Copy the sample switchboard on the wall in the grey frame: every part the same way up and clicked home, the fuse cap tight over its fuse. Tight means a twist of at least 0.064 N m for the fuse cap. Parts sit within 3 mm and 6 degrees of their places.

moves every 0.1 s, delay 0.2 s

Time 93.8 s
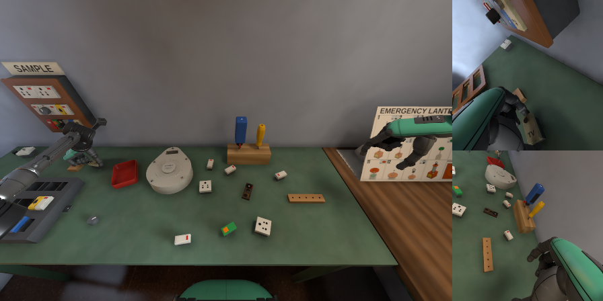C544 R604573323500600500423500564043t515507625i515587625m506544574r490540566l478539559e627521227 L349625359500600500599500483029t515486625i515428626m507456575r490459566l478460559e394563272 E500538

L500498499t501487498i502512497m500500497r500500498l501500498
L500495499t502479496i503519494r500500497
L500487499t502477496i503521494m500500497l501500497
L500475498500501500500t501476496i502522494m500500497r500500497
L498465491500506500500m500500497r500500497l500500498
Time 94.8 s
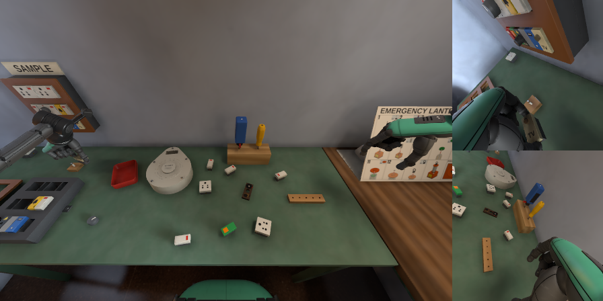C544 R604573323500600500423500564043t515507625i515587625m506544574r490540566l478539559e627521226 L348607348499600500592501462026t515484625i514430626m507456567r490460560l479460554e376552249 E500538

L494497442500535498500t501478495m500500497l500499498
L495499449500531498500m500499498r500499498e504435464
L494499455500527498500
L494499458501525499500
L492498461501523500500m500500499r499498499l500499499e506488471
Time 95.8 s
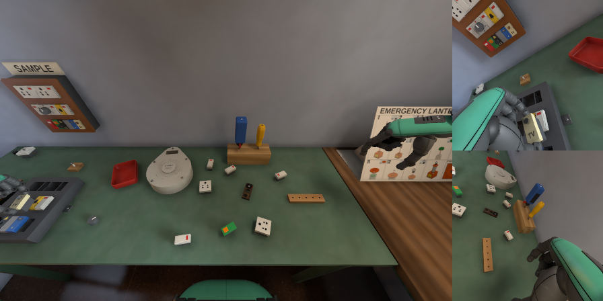C544 R605573323500600500423500564043t515507625i515587625m506544574r490540566l478539559e627521227 L342605299500600500517500401027t515484624i515431625m507455562r490457555l478458551e375519208 E500538

L498511491500507500500
L499507497
hold
hold
hold
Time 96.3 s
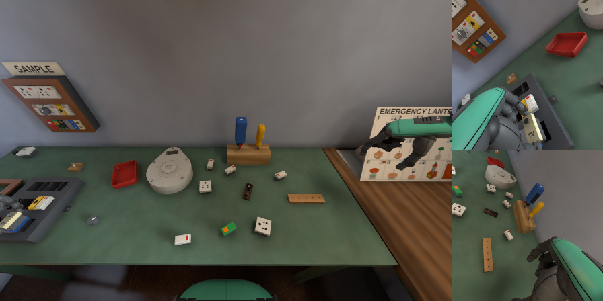C544 R604573323500600500423500564043t515507625i515587625m506544574r490540566l478539559e627521227 L341611292500600500500500400027t515484624i515431625m507455562r490457555l478458551e375523204 E500538

L501502502499499501500
L501506505499498501500
L501508504499498501500
L499508501
L500507500
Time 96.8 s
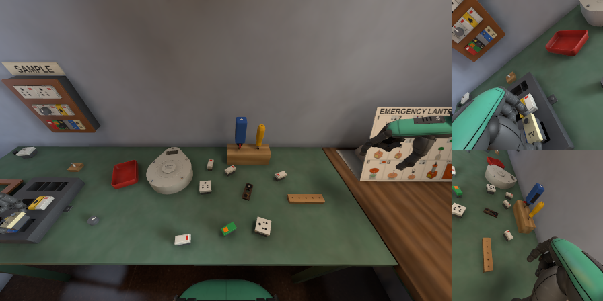C544 R604573323500600500423500564043t515507625i515587625m506544574r490540566l478539559e627521227 L342613293499600498503498400027t515484624i515431625m507455562r490457555l478458551e375523206 E500538

L500506500
L500505500
L500505500
L500505500
L500505500t503477496
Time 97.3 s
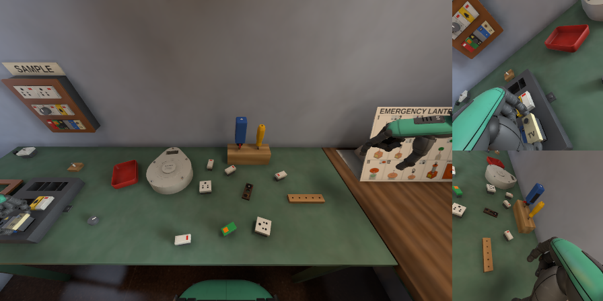C544 R604573323500600500423500564043t515507625i515587625m506544574r490540566l478539559e627521227 L342616293499600498503498400027t515484624i515431625m507455562r490457555l478458551e374524208 E500538

hold
L500501500
hold
hold
L500502500t501488499i501511498
L500504500500501500500t500499500i500501500
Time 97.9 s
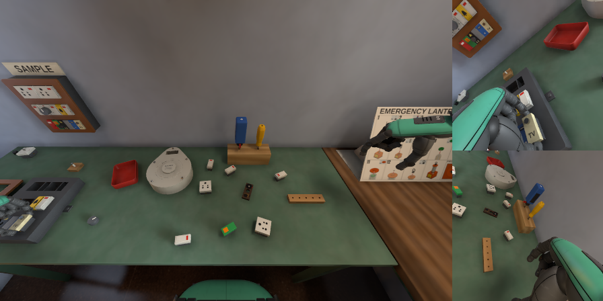C544 R604573323500600500423500564043t515507625i515587625m506544574r490540566l478539559e627521227 L341618293498600498503498400027t515485624i515431625m507455562r490457555l478458551e374525208 E500538

L500504500t500501500i500499500
Lt500501500i500498500
L500496500t500502500i500498500
L500489501501500500500t500502500i500498500
L500483505503500500500t500506500i500491500m500501504r500502504l500501503
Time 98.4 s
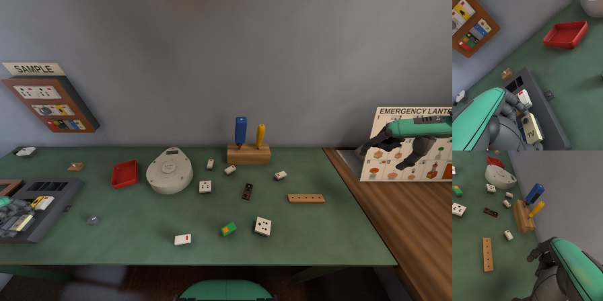C544 R604573323500600500423500564043t515507625i515587625m506544574r490540566l478539559e627521227 L341619293498600498502498400030t515487625i515428626m507455562r490457555l478458551e374525208 E500538

L500482510506499500500t500504500i500491500m500501506
L500487514508499500500m500500507r500502507l501502506
L500495515509500500500t500499500m500500506r500500504l500501503
L499502511507500500500t500497500m499500505r500500504l500500503
L499506505m499500504l500500502
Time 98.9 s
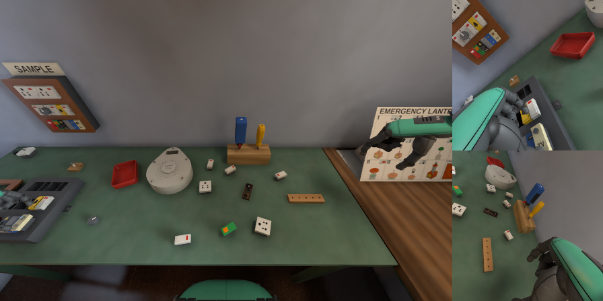C544 R604573323500600500423500564043t515507625i515587625m506544574r490540566l478539559e627521227 L341612298498600507503507400039t515492625i515419626m507456569r490459561l478460555e374526206 E500538

L500508501r500500502
L501510501t500498500m500500501r500500502
L500512501l501500501
L500511500t500497500r500501501
L500511500t500495500r500501501
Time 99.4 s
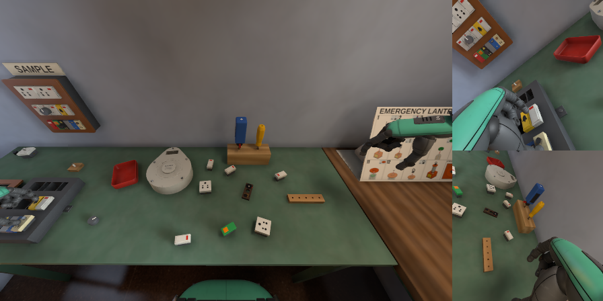C544 R604573323500600500423500564043t515507625i515587625m506544574r490540566l478539559e627521227 L341615301498599512503512401039t515491624i515418626m506456574r490459565l478460558e374529208 E500538

L500511500t500495500l500501501
Lt500495500
hold
Lt500495500
Lt500495500
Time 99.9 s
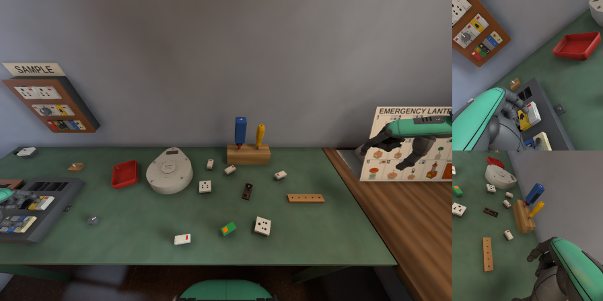C544 R604573323500600500423500564043t515507625i515587625m506544574r490540566l478539559e626521227 L341616301498599511503511401037t515490624i515418626m506456574r490460566l478461559e373529209 E500538

Lt500498501i500497500
L501503501t500500501i500495500
L501497501t500501501
L505484501
L512469502t501502500
L529463505
L544467509499499500500
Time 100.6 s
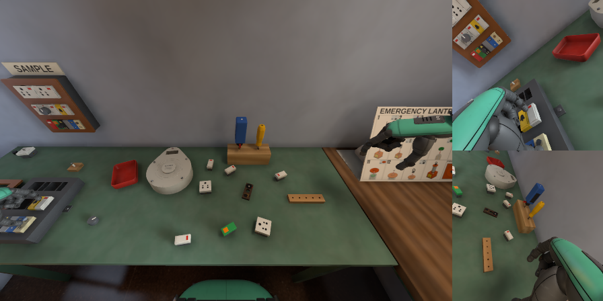C544 R605573323500600500423500564043t515507625i515587625m506544574r490540566l478539559e627521226 L343612301498599511503511401041t515491625i515414626m506456574r490460566l478461559e375526205 E500538

L553479511
L556491512498499499500e507460519
L550498511t500501500e507465525
L542500509499499499500e505475522
L536500508499499499500
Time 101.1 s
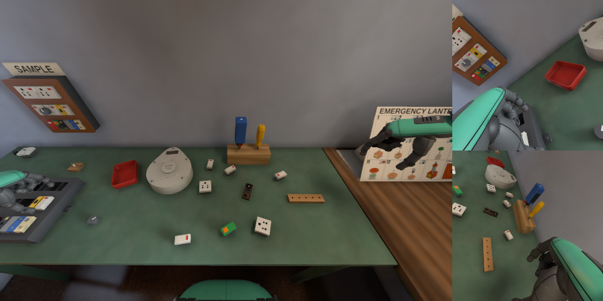C544 R604573323500600500423500564043t515507625i515587625m506544574r490540566l478539559e627521227 L366600306497599510504510401042t515492625i515414626m506456574r490460566l478461559e379506211 E500538

L535499508
L543500509499499499500
L555500512
L564500515498499500500
L567499516498499500500
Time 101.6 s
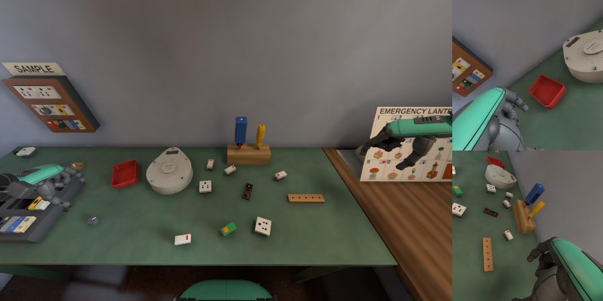C544 R605573323500600500423500564043t515507625i515587625m506544574r490540566l478539559e627521227 L388600311499600508505508400043t515493625i515414626m506456574r490460566l478461559e376513213 E500538

L567499515498499500500
L566500514498499500500
L566500514
L566499515498499499500
L566499515
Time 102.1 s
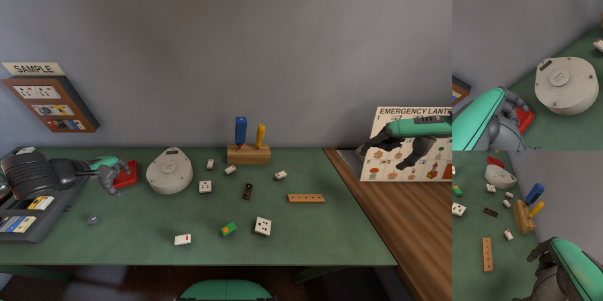C544 R604573323500600500423500564043t515507625i515587625m506544574r490540566l478539559e627521227 L422600320499600505507505400043t515493625i515414626m506456574r490460566l478461559e371535233 E500538

L567501514498499500500
L568508514
L567517514498499500500e547544556
L562525513
L556530511499500500500
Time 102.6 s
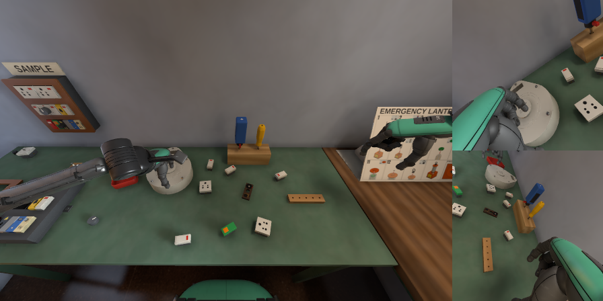C544 R604573323500600500423500564043t515507625i515587625m506544574r490540566l478539559e627521227 L457602328500600502509502400043t515493625i515414626m506456574r490460566l478461559e387563264 E500538

L541526507
L523517504
L508508502
L502504500500500499500
hold
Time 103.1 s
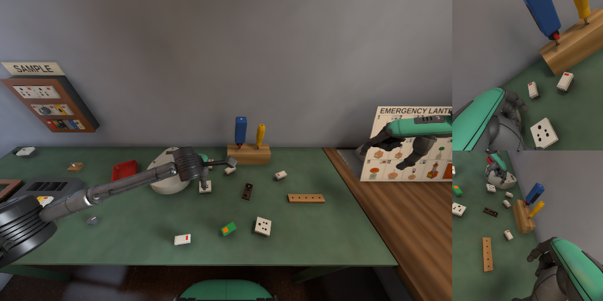C544 R604573323500600500423500564043t515507625i515587625m506544574r490540566l478539559e627521227 L478614333499600500510500400043t515493625i515414626m506456574r490460566l478461559e403573274 E500538

hold
L497509498500499500500t500502500
L494518497t500498500i500504500
L494523497500499500500
L497522499i500504500e498503495
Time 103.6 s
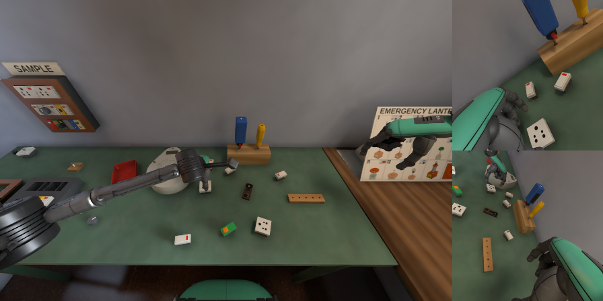C544 R604573323500600500423500564043t515507625i515587625m506544574r490540566l478539559e627521227 L478617332500600500510500401044t515493625i515414626m506456574r490460566l478461559e402574272 E500538

L499516500i500505500
L500509500t500498500
Li500505500
Lt500498500i500505500
Lt500497500i500506500
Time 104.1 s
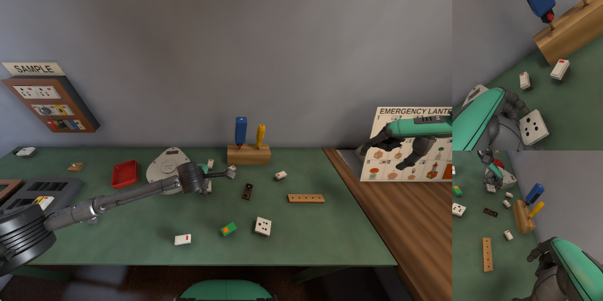C544 R604573323500600500423500564043t515507625i515587625m506544574r490540566l478539559e627521227 L477626332500600500511500401037t515490625i515421626m506456574r490460566l478461559e402575271 E500538

Li500506500
Lt500496500i500506500
Lt500496500i500506500
L500497500t500495500i500503500
L500492500t500495499i500506498
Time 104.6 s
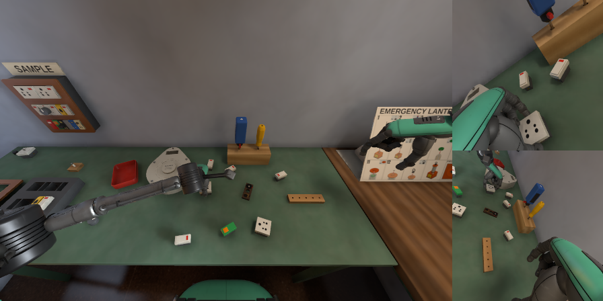C544 R604573323500600500423500564043t515507625i515587625m506544574r490540566l478539559e627521227 L477626332500600500511500401029t515487625i515428626m506456574r490460566l478461559e402575271 E500538

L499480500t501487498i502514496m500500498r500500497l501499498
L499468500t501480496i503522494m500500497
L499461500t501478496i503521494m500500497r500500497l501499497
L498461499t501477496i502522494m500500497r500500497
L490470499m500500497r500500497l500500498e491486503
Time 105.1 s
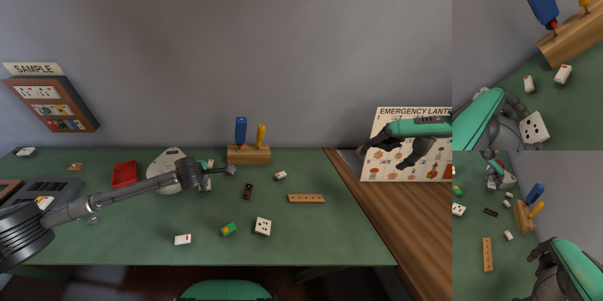C544 R604573323500600500423500564043t515507625i515587625m506544574r490540566l478539559e627521227 L477616332500600500511500401027t515485624i516431625m506456572r490460564l479460558e401573273 E500538

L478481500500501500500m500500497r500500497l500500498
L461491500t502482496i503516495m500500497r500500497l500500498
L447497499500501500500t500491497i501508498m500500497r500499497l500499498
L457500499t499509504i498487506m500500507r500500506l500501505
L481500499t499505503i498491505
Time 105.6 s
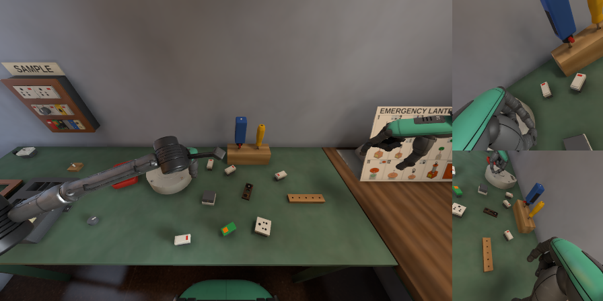C544 R604573323500600500423500564043t515507625i515587625m506544574r490540566l478539559e627521227 L462604331500600500510500400000t516463621i518452620m506456566r490460559l478460554e389564265 E500538

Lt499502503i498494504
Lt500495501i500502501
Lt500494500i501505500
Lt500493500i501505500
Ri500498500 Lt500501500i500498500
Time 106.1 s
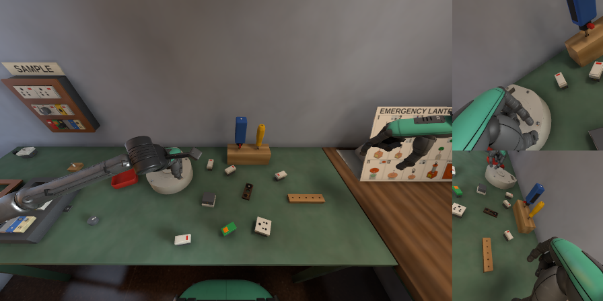C544 R604573323500600500423500564043t515507625i515587625m506544574r490540566l478539559e627521227 L457605331500600500510500400000t515466625i516445626m506456574r490460566l478461559e386562262 E500538

R496500500t500501500i500497500 L500496500t500508500i499489500
R491500502502499499500t500509500i500490500m500500499r500500498l501501499 L499490500t500514500i498481500
R477500505504497497500t500502500i499500500m500500501r500500501l501500500 L496479501500503500500t500517500i499480500
R463499507506495495500t500505500i500495500m500500499r500500499 L489471503500508500500t500518500i499482500
R449500509508493494500t500497500i500505500m500500501r500500501l500500501 L475472507500518500500t500518500i500483500
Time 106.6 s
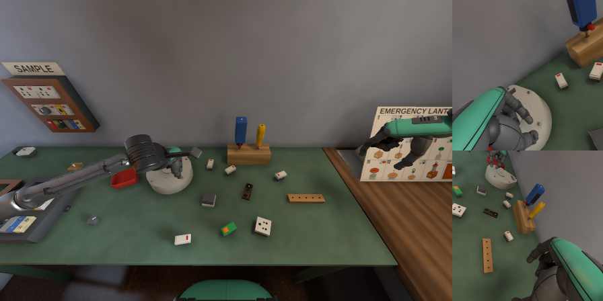C544 R602573323501600502422500563036t515511625i515580625m506544573r490540565l479539559e627521227 L456602331500600500509500400012t515472625i515434626m506456574r490460566l478461559e385561262 E500538

R442500510510492493500 L461477512500528500500
R442499509511492493500 L452486515500534499500
R447499507510493494500 L449493516500536499500
R450500505509494495500 L449498516500536499500
R452500504509494496500 L450499517501535499500
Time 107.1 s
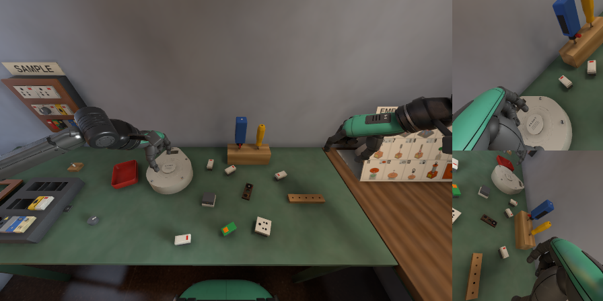C544 R575573328512598518415501552040t515509625i515585625m506544574r490540566l479539560e628532236 L440591336499600499467499406043t515493625i515414626m506456574r490460566l478461559e375547249 E500538

R452500502510493496500 L451500517501535499500
R448504500511493495500 L447499517501538499500
R444509497511493495500 L444499518501541499500
R441519495511492495500 L446500517501540500500
R439530492512491495500 L453501515501536500500
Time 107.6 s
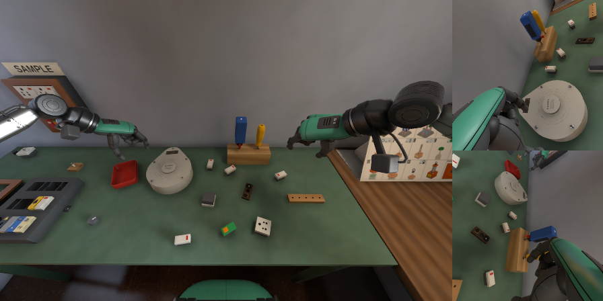C544 R549574330517592536409500542040t515509625i515585625m506544574r490540566l479539560e622552251 L412590344500600500416500446043t515493625i515413626m506456574r490460566l478461559e378550255 E500538

R438539488513491496500 L468500510500526501500
R439543484513492497500 L483500505500515501500
R439545480513492497500 L493499501500507502500
R439545478513491497500
R439546477513491497500
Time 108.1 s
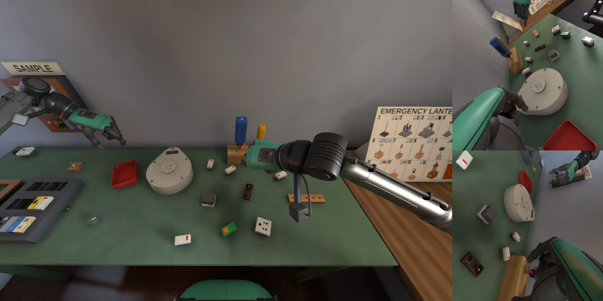C544 R517592324517581557404500529040t515509625i515585625m506544574r490540566l479539560e605575262 L394590349502600501401502489043t515493625i515413626m506456574r490460566l478461559e388550271 E500538

R440547476513491498500
R445543476512492498500
R454538479510493498500 L500500500
R469527485507495499500
R484516491504497500500
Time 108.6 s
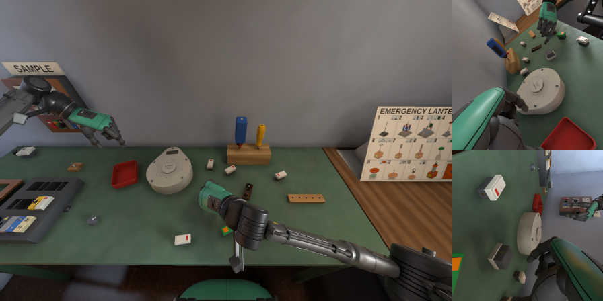C544 R486614313511565575401500515040t515509625i515585625m506544574r490540566l479539560e585594258 L394590349500600500400500490043t515493625i515413626m506456574r490460566l478461559e388550272 E500538

R494508497
hold
hold
hold
hold
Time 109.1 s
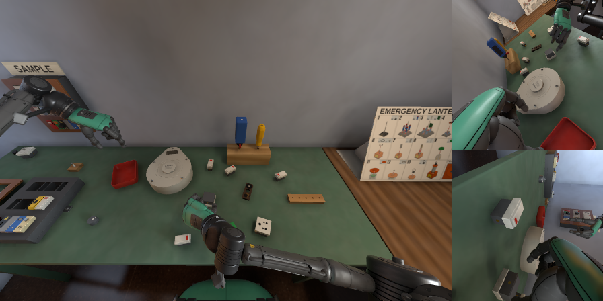C544 R479620310509561578401500511040t515509625i515585625m506544574r490540566l479539560e582597256 L394590350500600500400500490043t515493625i515413626m506456574r490460566l478461559e388550272 E500538

hold
R503501502
R505502505500501499500
R506506509e503497505
R505510512500501499500e502497505
R505513513e501498503
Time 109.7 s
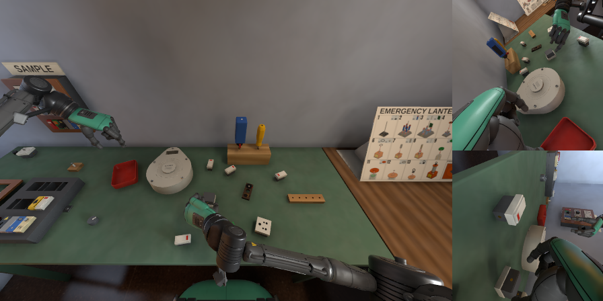C544 R481621313510561578401501512040t515509625i515585625m506544574r490540566l479539560e583596257 L394590350500600500400500490043t515493625i515413626m506456574r490460566l478461559e388550272 E500538

R503514513500501500500e500499501
R503514512
R501512510
R501509507
R501505504
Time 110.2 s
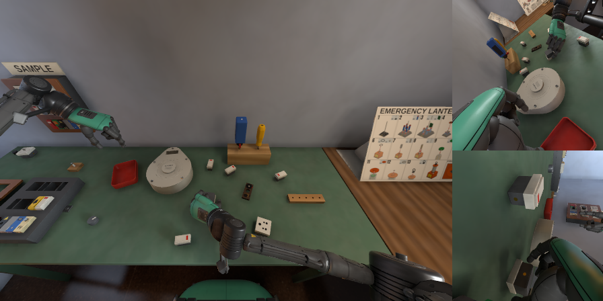C544 R482628319511561578401501513040t515509625i515585625m506544574r490540566l479539560e583595258 L394590350500600500400500490043t515493625i515413626m506456574r490460566l478461559e388550272 E500538

hold
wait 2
Rt500504500i500495500
hold
Ri500495500
Rt500503500i500495500
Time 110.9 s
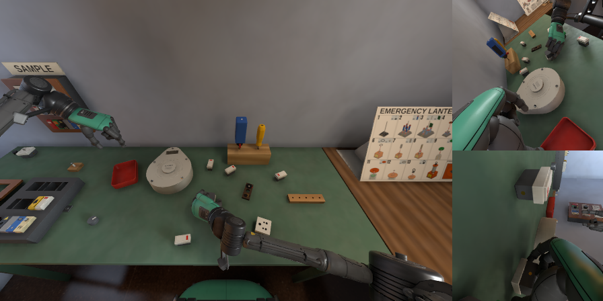C544 R483630320511561578401501513037t515511625i515582625m506544574r490540566l479539560e583595258 L394590350500600500400500490043t515493625i515413626m506456574r490460566l478461559e388550272 E500538

Ri500495500
Rt500503500i500495500
Rt500504500i500495500
Rt500504500i500499500
Rt500505500i500501500
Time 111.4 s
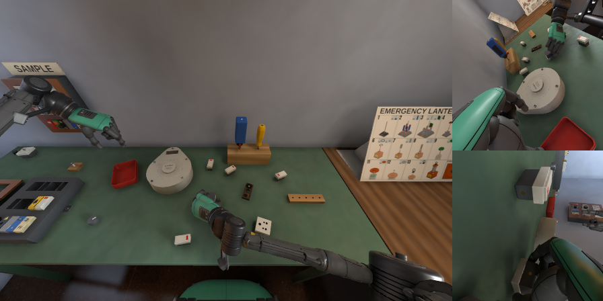C544 R483630320511561578401501513029t515515625i515576626m506544574r490540566l479539560e583595258 L394590350500600500400500490043t515493625i515413626m506456574r490460566l478461559e388550272 E500538

Rt500501500i500498500
Rt500508498i501489498m500500499r500500499l500500499
Rt501516496i502481496m500500497r500500497l501500497
Rt502522494i503478494
R500500500t501520496i502481496m500500497r500500497l501501497
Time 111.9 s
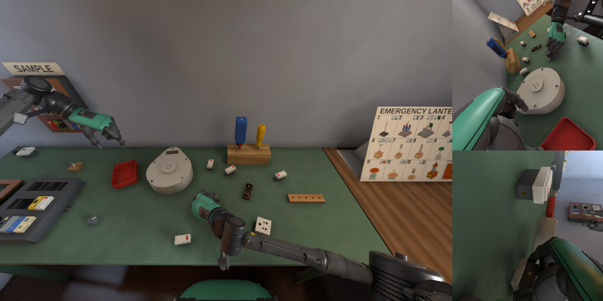C544 R483630320511561578401501513025t515518624i515573625m506544574r490540566l479539559e583595258 L394590350500600500400500490043t515493625i515413626m506456574r490460566l478461559e388550272 E500538

Rt501517497i502484496m500500497r500500497l501500497
Rt501510498i501490498m500500497
Rt501509499i501491499m500500497r500500497l500500498
Rm500500497l500500498
Rm500500497r500501497l500500498
Ri501491498m500500497l500501498
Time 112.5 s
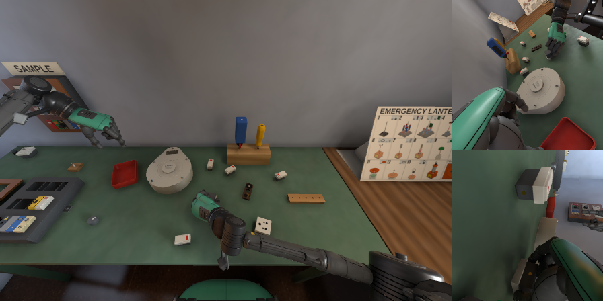C544 R483630320511561578401501513025t515518624i515573625m506544568r490540560l479539554e583595258 L394590350500600500400500490043t515493625i515413626m506456574r490460566l478461559e388550272 E500538

hold
Rm500501498r500501498
R500499500
R500496500m500501498r500501499l500501499
R500490500
R500482500r499501499
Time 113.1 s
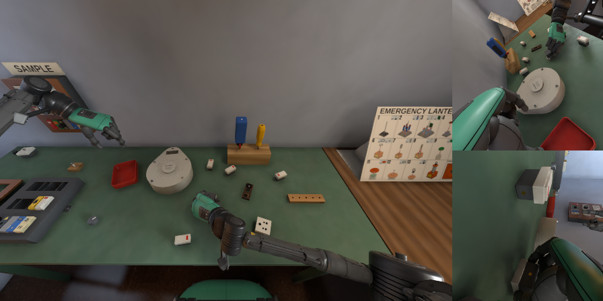C544 R483630320511561578401501513026t515518624i515573625m506545563r490542557l479541552e583595258 L394590350500600500400500490043t515493625i515413626m506456574r490460566l478461559e388550272 E500538

R500477500
R500473500
R500474500
R500480500
R500489500
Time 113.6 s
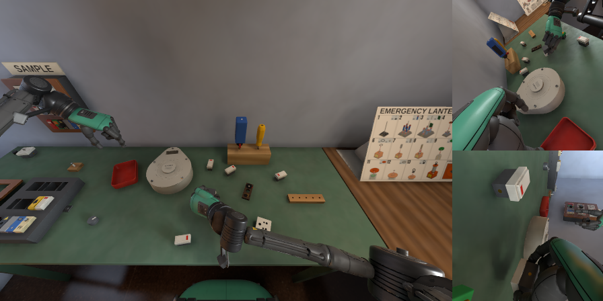C544 R483619320511561578401501513026t515518624i515573625m506545562r490542556l478541551e583593261 L394590350500600500400500490043t515493625i515413626m506456574r490460566l478461559e388550272 E500538

R500495500
hold
hold
hold
R500500500497500500500
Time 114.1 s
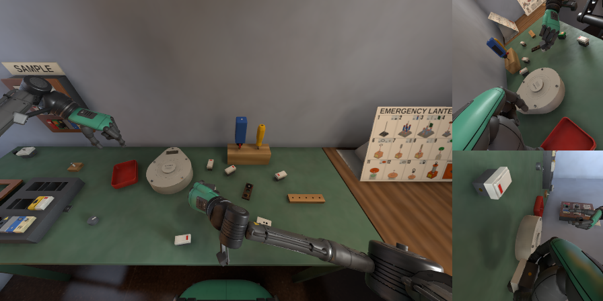C544 R482615320511561578401501513026t515518624i515573625m506545562r490542556l478541551e583593262 L394590350500600500400500490043t515493625i515413626m506456574r490460566l478461559e388550272 E500538

R500499499492500501500
R500498496481501502500
R500497493470501503500e496490519
R500497492461501504500t501511498i501490498r500501500
R499497492455501505500t500513498i501488498
